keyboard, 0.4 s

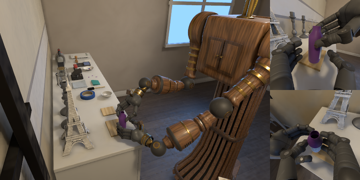R -43 592 795, -51 57 -64, -78 0 62, 36, tips 0 -27 145, 23 23 146, 0 27 146, -23 24 146. L -32 627 772, -70 0 71, 71 0 70, 72, tips 0 45 145, 23 -45 147, 0 -45 147, -23 -44 147. Camera 707, 2 47 88, 100 -3 0

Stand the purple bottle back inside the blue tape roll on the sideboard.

R> a41 r12 w49 e7 x15 L> d20 r1 s19 z12
